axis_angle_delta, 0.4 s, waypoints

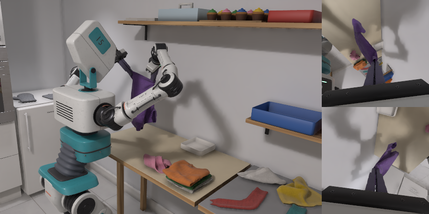R 456 -80 1235, 41 58 -70, -86 0 -51, 4. L 459 124 1235, 27 -67 -69, 93 -1 37, 3. Base. Camera -644 -1196 1514, 70 66 -28, 70 -72 4

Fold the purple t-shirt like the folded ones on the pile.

right position: 0.0 0.0 0.0; rotation: 0.01 0.87 -0.49 0.7
left position: 0.1 0.1 0.0; rotation: 0.75 -0.59 -0.29 0.4; gripper: 0.0
